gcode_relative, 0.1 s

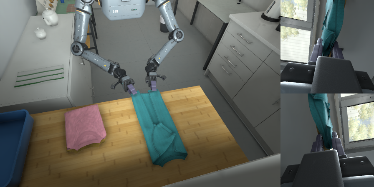R 644 -81 884, 97 24 0, 0 0 100, 25. L 648 43 883, 97 -24 0, 0 0 -100, 25. Base. Camera 1206 -227 1600, -60 20 -77, 28 96 3

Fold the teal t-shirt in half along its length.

T1 G91 G1 X-0.2 Y0.0 Z0.6 A0.0 B0.0 C0.0 S20.0
T2 G91 G1 X-0.3 Y-0.4 Z0.9 A0.0 B0.0 C0.0 S19.9
